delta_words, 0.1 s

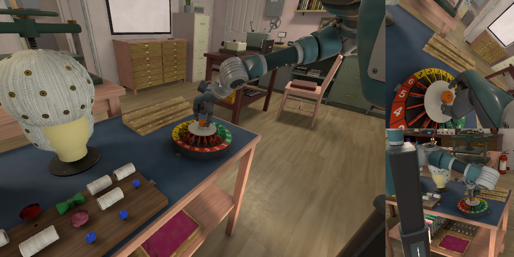R 47 319 613, 0 100 0, -62 0 79, 26, tips 15 18 124, 15 75 125, 6 44 73, -10 40 64, -22 40 58. Base. Camera 414, 2 50 87, 100 -4 0

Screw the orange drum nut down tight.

R left 1 near 1 ccw 20 close 1t500500500i500500500m500500500r500500501l500500501 B500500500
